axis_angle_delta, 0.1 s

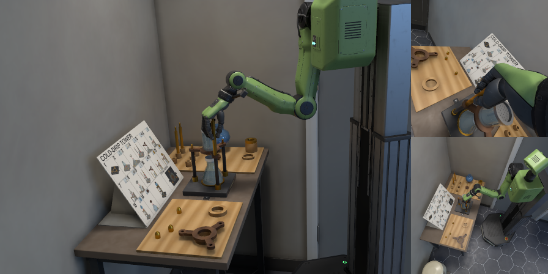R 487 -112 237, -1 0 -100, 99 15 -1, 7, tips 15 38 125, 22 60 127, 4 60 128, -10 40 66. Base. Camera 719 1469 780, -12 -94 -32, -99 15 -8

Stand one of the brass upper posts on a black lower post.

position: 0.1 0.0 0.0; rotation: 0.79 0.17 0.59 0.1; gripper: 1.0; thumb: 0.0 -0.1 0.0; index: -0.1 0.3 0.0; middle: 0.0 0.3 0.0; ring: 0.0 0.0 0.0
base: 0.0 0.0 0.0
